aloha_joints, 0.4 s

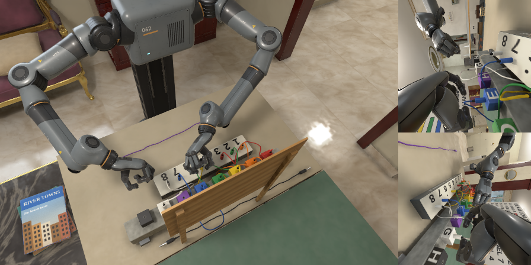R joints 13 81 -27 97 -51 36 62, 586 -301 1035, 70 0 -72, 2 100 3, 13, tips 17 26 108, 26 67 109, 6 44 75, -13 40 67. L joints 76 41 -100 94 -35 -31 68, 632 -92 1025, 87 -8 -48, -5 97 -25, 13, tips 17 -26 108, 26 -66 109, 6 -44 75, -13 -40 67. Torso joints 721. Base. Camera 931 -297 1896, -44 26 -86, 47 88 3
[1.329, 0.723, -1.747, 1.638, -0.609, -0.550, 1.193, 0.13, 0.017, -0.026, 0.108, 0.026, -0.066, 0.109, 0.006, -0.044, 0.075, -0.013, -0.040, 0.067, 0.235, 1.417, -0.466, 1.687, -0.897, 0.628, 1.075, 0.14, 0.017, 0.026, 0.108, 0.026, 0.067, 0.109, 0.006, 0.044, 0.075, -0.013, 0.040, 0.067, 0.721, 0.000, 0.000, 0.000]

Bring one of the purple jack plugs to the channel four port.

[1.357, 0.930, -1.718, 1.757, -0.640, -0.158, 1.184, 0.14, 0.017, -0.026, 0.108, 0.026, -0.067, 0.109, 0.006, -0.044, 0.075, -0.013, -0.041, 0.066, 0.327, 1.466, -0.547, 1.648, -0.915, 0.877, 1.081, 0.14, 0.017, 0.025, 0.107, 0.026, 0.067, 0.109, 0.006, 0.044, 0.074, -0.013, 0.040, 0.067, 0.721, 0.000, 0.000, 0.000]
